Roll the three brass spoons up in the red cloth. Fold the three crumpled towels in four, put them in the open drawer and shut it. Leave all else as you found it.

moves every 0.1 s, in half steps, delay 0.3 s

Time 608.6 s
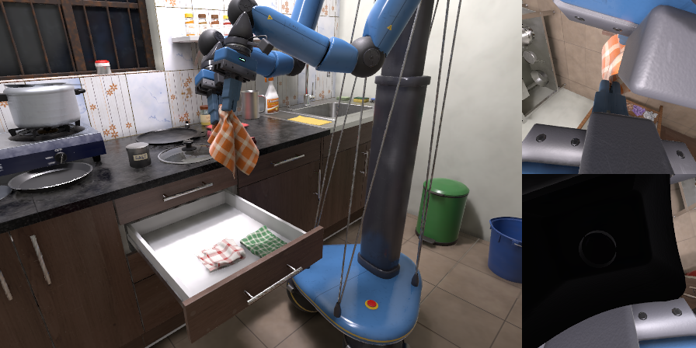C522 R468540451506583444421469447007e524507535 L477531438480592466575537555003e564505462

R491486535518502523500 L500504528520506518500
R493486531516502521500 L500504528517504517500
R496490518509502513500 L500502518511502511500
L501500506504502504500
hold
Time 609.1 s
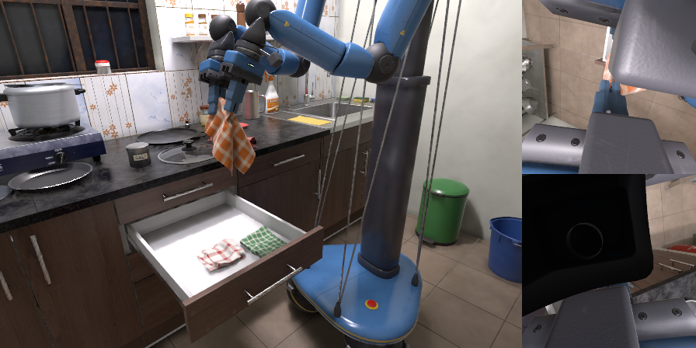C522 R466536460487590459428463442007e528509537 L477533446463592485571539558003e573509462

hold
hold
hold
hold
B499499499
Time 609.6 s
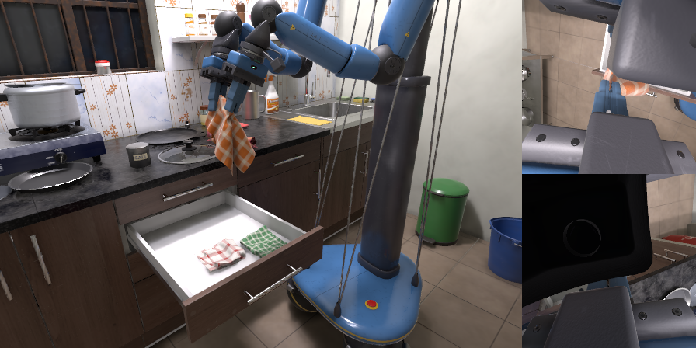C522 R465535463481591463429461441007e530509537 L477533448458590491570539559003e576509462

B497497492
B494493480
B491489468
B488486458
B485483449
